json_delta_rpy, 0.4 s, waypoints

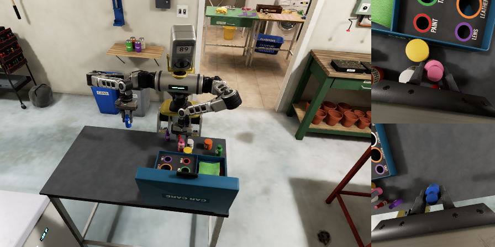R 316 -265 193, 26 0 -97, 2 -100 0, 33. L 331 53 54, 33 -3 -94, -6 -100 1, 41. Base. Camera 1285 140 1040, -76 -5 -65, -10 99 4

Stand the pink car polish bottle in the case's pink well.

{"right": {"position": {"x": 0.1, "y": 0.2, "z": 0.4}, "grip": 0.26}, "left": {"position": {"x": 2.3, "y": -5.6, "z": 36.1}, "rotation": {"roll": 0.0, "pitch": 0.0, "yaw": -0.1}, "grip": 0.34}, "base": {"forward": 0.0, "left": -0.1, "turn_left": 0.0}}
